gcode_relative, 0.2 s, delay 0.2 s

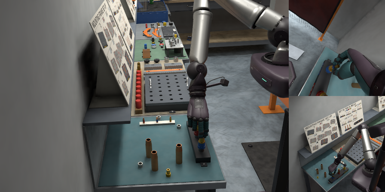R 394 131 106, 0 0 -100, 16 99 0, 10, tips 15 33 124, 24 57 125, 6 59 125, -10 40 63, -21 39 57. Base. Camera 650 1075 753, -5 -89 -45, -100 8 -6

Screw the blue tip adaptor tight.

G91 G1 X-0.5 Y0.5 Z0.1 A0.1 B0.1 C-18.8 S0.0
M100 (index) -0.6 -1.0 0.1
M100 (ring) 0.0 0.1 -1.4
M100 (little) -0.5 -1.0 -0.5
